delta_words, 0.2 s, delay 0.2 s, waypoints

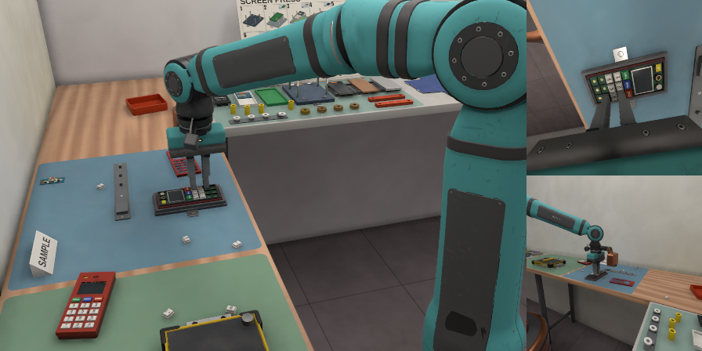R -133 518 886, 0 100 0, -96 0 -26, 15. Camera 1372, 0 49 87, 100 0 0

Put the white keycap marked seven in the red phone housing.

R right 2 up 18 near 4 tipaway 0 open 6
